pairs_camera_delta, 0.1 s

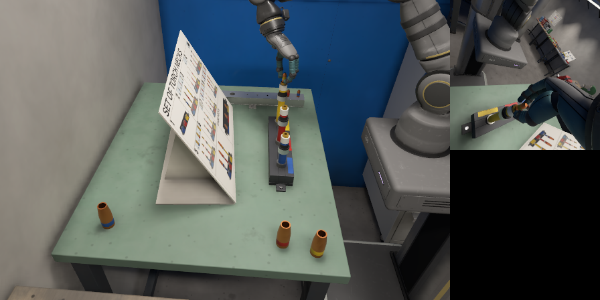R 159 -196 914, 0 77 64, 52 55 -65, 16, tips 13 25 104, 20 53 106, 5 54 105. Base. Camera 627, 0 -77 -64

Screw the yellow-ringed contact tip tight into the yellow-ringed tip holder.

position x=-1 y=-1 z=-1 rotation rx=+0.4 ry=-6.1 rz=-5.5 grip=+1 thumb thumb_x=+0 thumb_y=+0 thumb_z=+0 index index_x=+0 index_y=+1 index_z=+0 middle middle_x=+0 middle_y=+0 middle_z=+0
